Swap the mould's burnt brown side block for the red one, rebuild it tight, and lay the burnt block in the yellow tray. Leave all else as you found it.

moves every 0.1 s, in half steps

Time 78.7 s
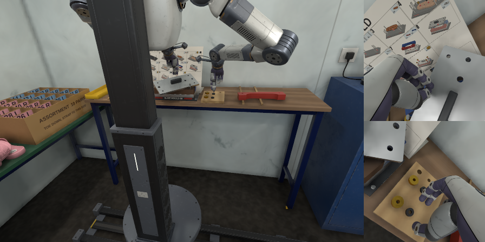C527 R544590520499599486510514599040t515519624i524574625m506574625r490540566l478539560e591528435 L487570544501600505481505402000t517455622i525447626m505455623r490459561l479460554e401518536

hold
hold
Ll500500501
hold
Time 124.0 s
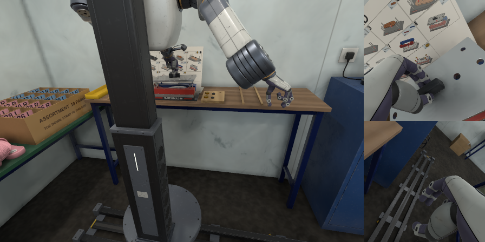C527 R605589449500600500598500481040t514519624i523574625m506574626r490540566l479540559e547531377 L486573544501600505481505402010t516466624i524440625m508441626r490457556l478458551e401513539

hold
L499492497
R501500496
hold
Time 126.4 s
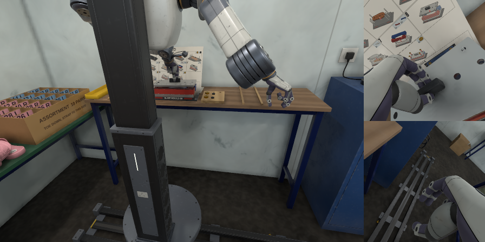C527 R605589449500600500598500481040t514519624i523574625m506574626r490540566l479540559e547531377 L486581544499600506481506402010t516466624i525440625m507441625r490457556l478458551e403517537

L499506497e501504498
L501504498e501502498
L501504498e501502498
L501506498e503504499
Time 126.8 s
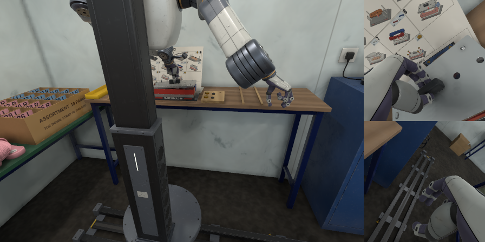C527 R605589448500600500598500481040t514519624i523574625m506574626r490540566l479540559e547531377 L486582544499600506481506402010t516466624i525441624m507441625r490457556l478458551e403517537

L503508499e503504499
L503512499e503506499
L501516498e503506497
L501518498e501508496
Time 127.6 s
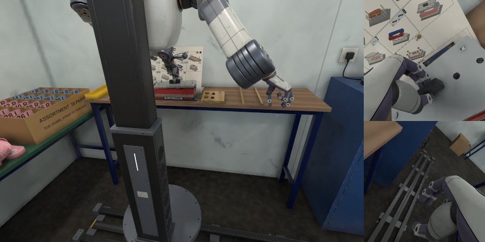C527 R605589449500600500598500481040t514519624i523574625m506574626r490540566l479540559e547531377 L486583544499600506481506402010t516466624i525440624m507440626r490457556l478458551e403518537

hold
hold
L503494499501500503500
L505492498502502507500
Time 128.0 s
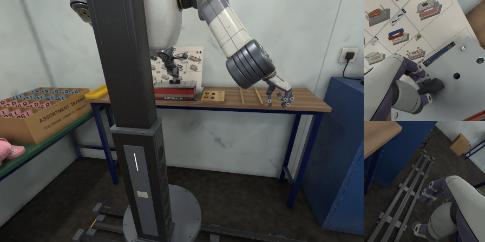C527 R605589449500600500598500481040t514519624i523574625m506574626r490540566l479540559e547531377 L486583544498600507480506402010t516466624i525440625m508440626r490457556l478458551e403518537

L505492498503502510500
L504492499
L502494501
L498494499m498515493
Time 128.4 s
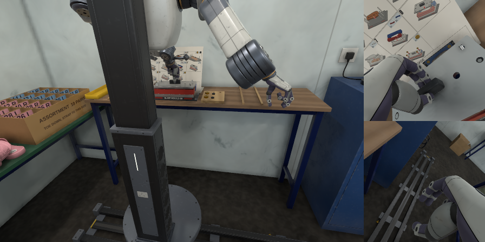C527 R605589448500600500598500481040t514519624i523574625m506574626r490540566l479540559e547531377 L487583544494600508479506402010t516466624i525440625m508440626r490457556l478458551e405518537

L497494497
L498494495
L502496494
L503496499
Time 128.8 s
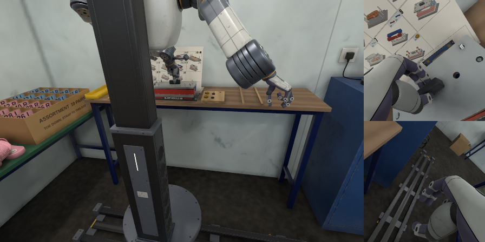C527 R605589449500600500598500481040t514519624i523574625m506574626r490540566l479540559e547531377 L487583544494600508480506402010t516465624i525440625m507440626r490457556l478458551e405518537

L502498501
L500498500
L501502498
L501504498
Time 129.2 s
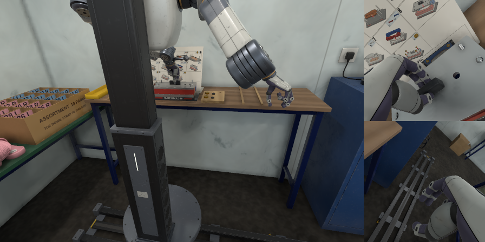C527 R605589448500600500598500481040t514519624i523574625m506574626r490540566l479540559e547531377 L487584544495600508479507402010t516465624i525440625m507440626r490457556l478458551e405519536

L501504498
hold
hold
Lt503473488i497511496m498516492
Rt500498501i500504501m500497498
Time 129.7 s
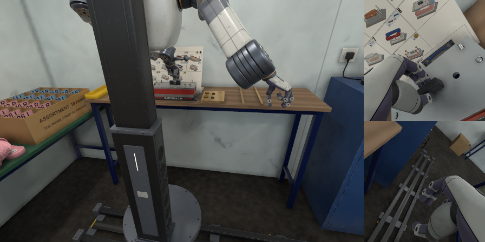C527 R605589448500600500598500481040t514519624i523574625m506574626r490540566l479540559e547531377 L487584544495600508479507402010t516465624i524440625m506440626r490457556l478458551e405519536

Rt500489502i498514502m499483488
Rt501478501i495524501m499473471
Rt501474498i494525497m500477462
Rt500481497i494516496m501487468
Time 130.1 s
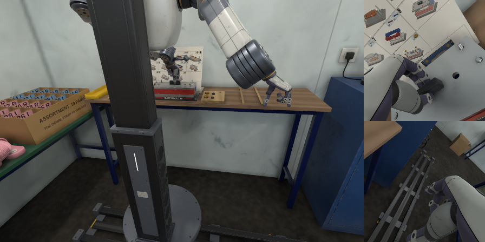C527 R605589448500600500598500481063t515494625i518600626m505546590r490540566l479540559e547531377 L487584544495600508479507402010t515465624i524440625m506440626r490457556l478458551e405519536

Rm501496479
Rt500496499m501499491
Rm500500495
L500494500
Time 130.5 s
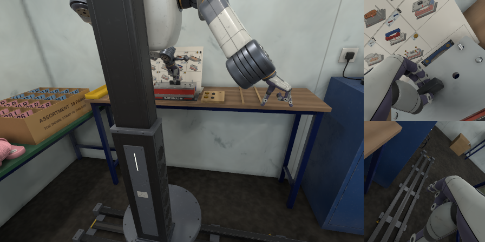C527 R605589448500600500598500481072t515488623i515606624m506544575r490540566l479540559e547531377 L487584544495600508479507402010t515465624i524440625m506440626r490457556l478458551e405519536

hold
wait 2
L501494498
hold
hold
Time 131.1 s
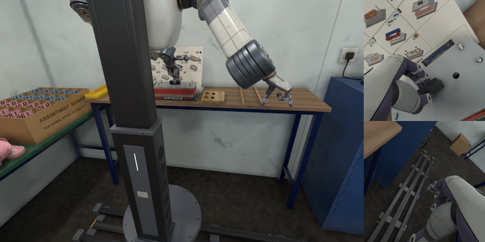C527 R605589448500600500598500481072t515488623i515606624m506544574r490540566l479540559e547531377 L487584544494600508479506402010t515465624i524440625m506440626r490457556l478458551e405519536

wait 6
L501500498t502483494i499507498m499510495
Lt500497499i500501499m500502499
Lt500502500i500498500m500498500
Lt500503500i500496500m500496500
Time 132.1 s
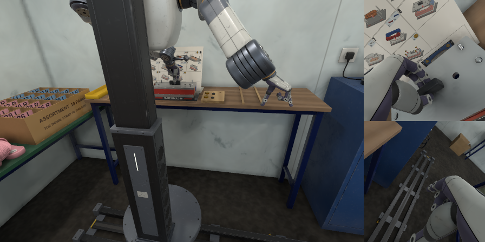C527 R605589448500600500598500481072t515488623i515606624m506544574r490540566l479540559e547531377 L487584544495600508479507402013t515467624i524438625m506439626r490457556l478458551e405519536

Lt500507500i500493501m500492500r500501501l500501501
L498500499t500507500i500493500m500494499r500501502l500500503
Lt500504500i500498500r500502506l500501503
Lm500500499r500501504l501503504
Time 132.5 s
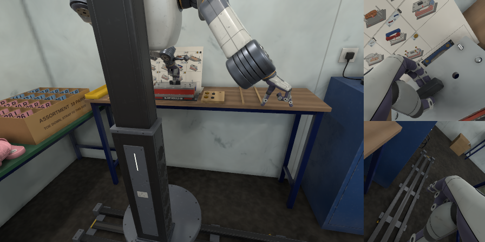C527 R605589448500600500598500481072t515488623i515606624m506544574r490540566l479540559e547531377 L487584543495600508479507402027t515474624i524431625m506432625r490458558l478459554e405519536

R500500500t500509502i500491502 L499494502r500503504l501502505
R504502499t500511502i500488502 L499478502r500502503l500500503
R507506498t500514501i500487501 L491458501500498500500r500501503l500499503
R509506499t500510500i500489500 L472440496500492500500
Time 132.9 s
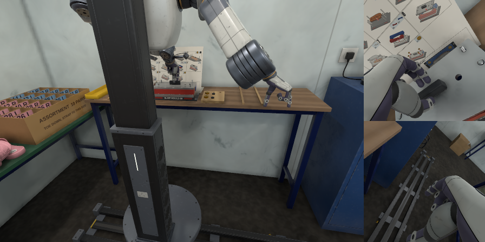C527 R606589448500600500598500481054t515499625i515593626m506544574r490540566l479540559e547531377 L486580544495600508480507402026t515474624i524433625m506432625r490461563l478460558e404518537

R509506499t500509499i500489499 L445440493500484500500e459474508
R511506500t500509500i500489500 L416462486498476499500r500499501l501501501e439484499
R511508498t500510500i500488500 L395486483499472497500r500499501e422496487
R511510498t500511500i500488500 L385500482499470497500r500499501e413502477
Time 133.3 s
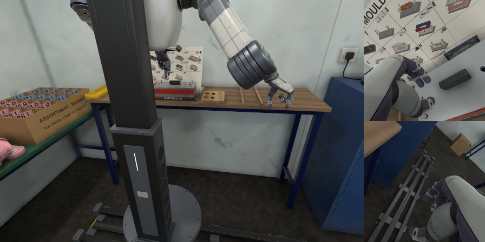C527 R608591448500600500598500481035t515511625i515579625m506544574r490540566l479540559e548531377 L472572541495600507494506400026t515474624i524433625m506432625r490460565l479461560e393515537

R514510497t500509500i500490500 L385500482499468497500r500500501e413500470
R518512498t500509500i500495500 L385502482498468499500e412498466
R520514497t500500499i500497500 L389500483500468500500e413492464
R520516497t501509498i501488498m500500498r500500499l500500499 L385502482500468500500e409488456
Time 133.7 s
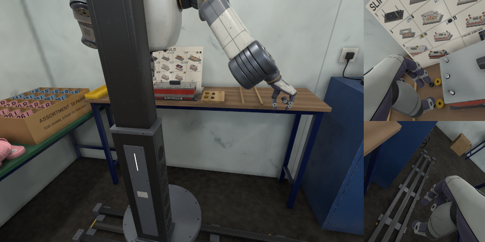C527 R612593447500600500598500481020t515521625i515570625m506543574r490540566l479540559e549532378 L449572538495600505516506401026t515474624i524433625m506432625r490460566l479461560e375514530

R520514497t500502500i500498500m501500500r499500500l500499500 L387500482498470499500e410482450
R520514497t501513498i501490497m500500499r500500499l500500499 L386502480498470499500e409476446
R521514495t499500501i499505501m500500501r500500501l500500501 L387502478499468497500e411470440
R521516495 L388502474501468498500
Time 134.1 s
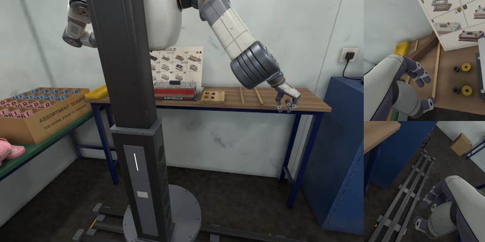C527 R616596447500600500598500481008t516530623i516562624m506543573r490540565l479539559e550532379 L426572534496600503537505407026t515474624i524433625m506432625r490460566l479461560e357509519

R523516496 L389502472499468497500
R523516496t500498500 L392504469498468499500
R523516496 L389506466498468499500
R520516497 L392508463500468500500
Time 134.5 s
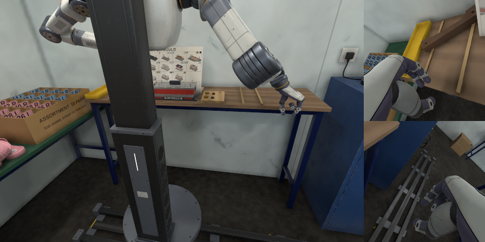C527 R620600446500600500598500481015t515525624i515568626m506543574r490540566l479539560e552533381 L404573528496600502556504417026t515474624i524433625m506432625r490460566l479461560e341501504

R518514498 L394508459501468498500
R516512497 L395508455499468497500
R516512497 L394508451499468497500
R516510497 L398508448499468497500
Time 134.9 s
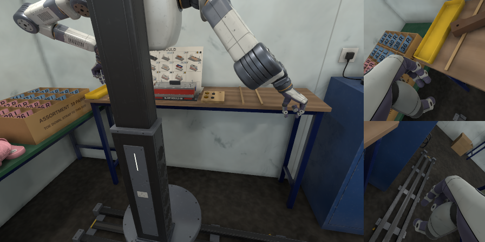C527 R624602445500600500598500481015t515525624i515568626m506543574r490540566l479539560e553533382 L383575519498600501573502432026t515474624i524433625m506432625r490460566l479461560e330489487

R514510497 L400510447501468498500
R513508498 L401512445500468500500
R511508498 L402514443498470499500e490438435
R509506499e508498501 L405512444499470497500e494442434
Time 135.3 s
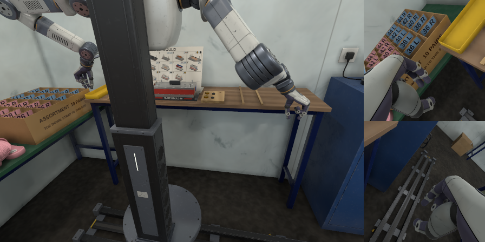C527 R626604445500600500598500481015t515525624i515568626m506543574r490540566l479539560e555534383 L363577508499600500586501449026t515474624i524433625m506432625r490460566l479461560e327476473

R507506498e508496501 L414510450499472497500
R505506498 L436506460500478500500
R504504499 L456506474500486500500
L479504488
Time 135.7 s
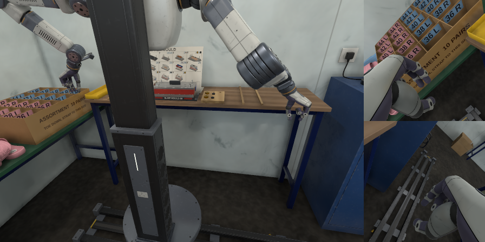C527 R627605444500600500598500481015t515525624i515568626m506543574r490540566l479539560e556533384 L349578500500600500593500463026t515474624i524433625m506432625r490460566l479461560e327468465

hold
hold
hold
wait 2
R499502502 L502500501
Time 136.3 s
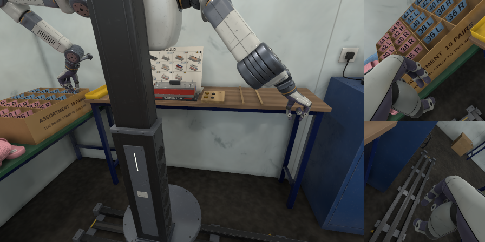C527 R628605444500600500598500481015t515525624i515568626m506543574r490540566l479539560e556533384 L348579499500600500593500464026t515474624i524433625m506432625r490460566l479461560e327467464

hold
hold
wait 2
Le499508485
Le498512471
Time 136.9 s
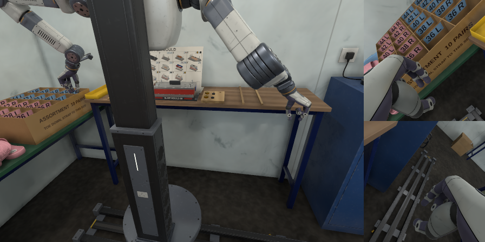C527 R627605445500600500598500481015t515525624i515568626m506543574r490540566l479539560e556534384 L349579499500600500593500464026t515474624i524433625m506432625r490460566l479461560e327468463

L499500502e498516465
Le498516463
Le500518464
Le500516464
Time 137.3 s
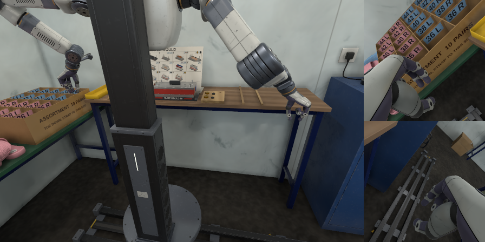C527 R627605445500600500598500481015t515525624i515568626m506543574r490540566l479539560e556534384 L348579499500600500593500464026t515474624i524433625m506432625r490460566l479461560e326471456

Le502522458
Le503526450
Le506530449
Le508532450
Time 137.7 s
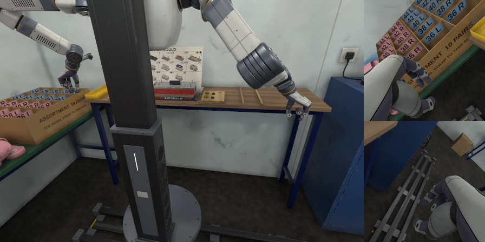C527 R628605445500600500598500481015t515525624i515568626m506543574r490540566l479539560e556533384 L349579499500600500593500464026t515474624i524433625m506432625r490460566l479461560e327476447

Re498502499 Le512536445
Le515538442
Le518542438
Le522544446
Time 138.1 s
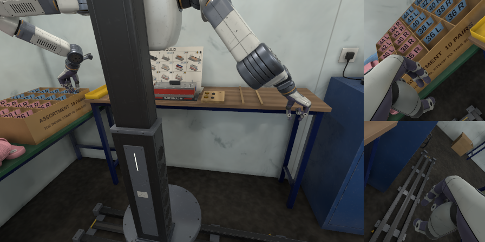C527 R627605445500600500598500481015t515525624i515568626m506543574r490540566l479539560e556534384 L349579499500600500593500464026t515474624i524433625m506432625r490460566l479461560e330483436

hold
hold
hold
hold
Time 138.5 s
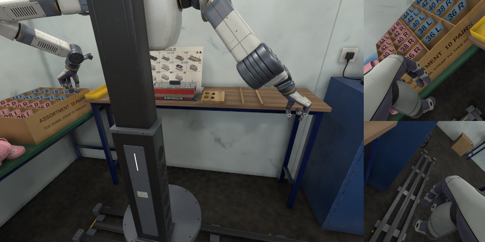C527 R628605445500600500598500481015t515525624i515568626m506543574r490540566l479539560e556534384 L349579499500600500593500464026t515474624i524433625m506432625r490460566l479461560e331487432

hold
hold
R500502500 L500502500
R500510500e500508500 L500510500e501512498
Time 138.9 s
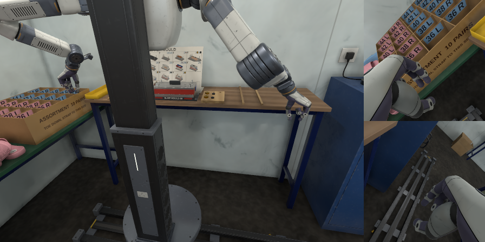C527 R628605445500600500598500481015t515525624i515568626m506543574r490540566l479539560e556534384 L349579499500600500593500464026t515474624i524433625m506432625r490460566l479461560e331487432

R500518500e501520498 L500520500e501522498
R500528500e501530498 L500528500e501530498
R500534500e500536500 L500534500e500536500
R500544500e499542502 L500542500e499542502
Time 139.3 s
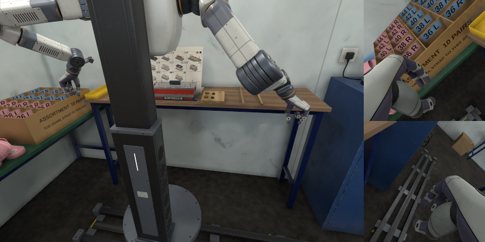C527 R627611445500600500598500481016t515525624i515568626m506543574r490540566l479539560e556539384 L349584499500600500593500464026t515474624i524433625m506432625r490460566l479461560e331492432

R500552500e499548502 L500552500e499548504
R500556500e499550502 L500556500e494542517
R500552500e499550502 L500554500e493538519
R500550500e499548502 L500552500e494538517
